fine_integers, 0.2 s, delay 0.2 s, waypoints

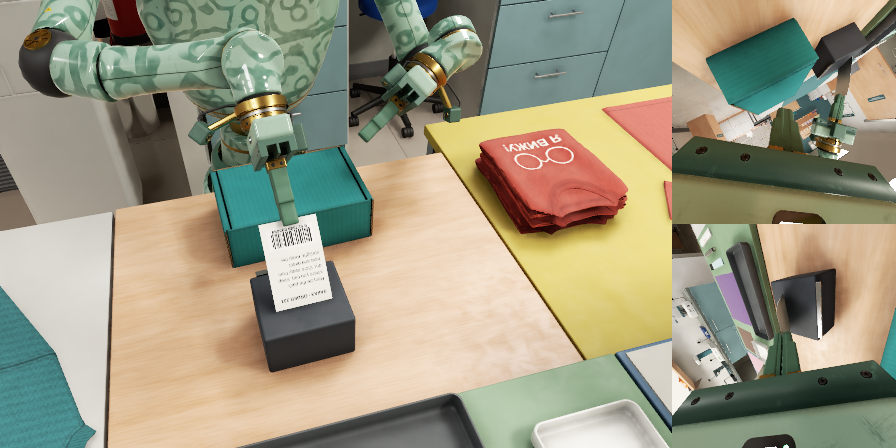R 652 -26 166, 71 6 -71, -70 -5 -71, 0. L 458 141 138, 35 -82 -46, 76 -3 64, 0. Base. Camera 1191 -97 656, -71 18 -68, 25 97 -2
65174,-2584,16584,-18110,16839,-6956,0,45817,14146,13786,17154,11282,-2246,0,0,0,0

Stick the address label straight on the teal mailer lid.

59457,-2087,18398,-21464,10800,-4236,15,47062,12286,13341,16430,17811,-3301,0,-17,-2,5
